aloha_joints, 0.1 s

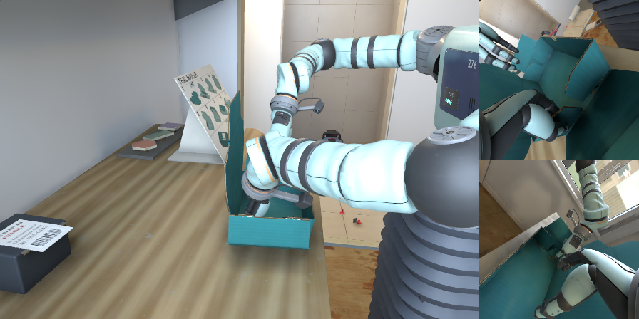R joints 80 48 -76 109 91 -53 10, 452 -8 122, 16 -2 -99, 16 99 1, 70, tips 13 -3 105, 18 77 105, 4 82 105. L joints 63 57 -70 100 96 -53 -28, 497 146 33, 28 13 -95, -2 99 13, 0, tips 12 -34 103, 17 -44 104, 3 -44 104. Torso joints 276. Base. Camera 446 764 416, 11 -93 -35, -99 -12 0
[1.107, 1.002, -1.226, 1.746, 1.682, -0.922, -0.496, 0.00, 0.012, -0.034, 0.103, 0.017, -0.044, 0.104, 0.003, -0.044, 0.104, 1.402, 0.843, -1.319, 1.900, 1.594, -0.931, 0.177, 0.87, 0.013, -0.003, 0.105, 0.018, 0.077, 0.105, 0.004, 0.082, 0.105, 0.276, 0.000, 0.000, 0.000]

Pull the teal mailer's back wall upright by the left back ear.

[1.105, 1.001, -1.229, 1.741, 1.685, -0.925, -0.499, 0.00, 0.015, -0.058, 0.090, 0.017, -0.029, 0.096, 0.004, -0.036, 0.101, 1.363, 0.895, -1.321, 2.013, 1.355, -0.928, 0.248, 0.60, 0.013, 0.009, 0.104, 0.018, 0.064, 0.105, 0.004, 0.070, 0.105, 0.276, 0.000, 0.000, 0.000]
